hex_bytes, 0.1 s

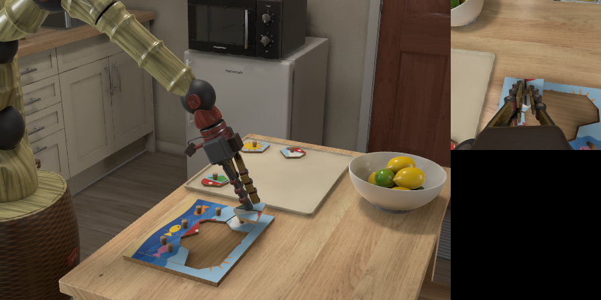R 53 656 1279, 42 90 -12, -28 0 -96, 13. Base. Camera 743, 0 38 92, 100 0 0

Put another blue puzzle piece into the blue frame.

7A78CC7FC7D57FD85DFFC800800800
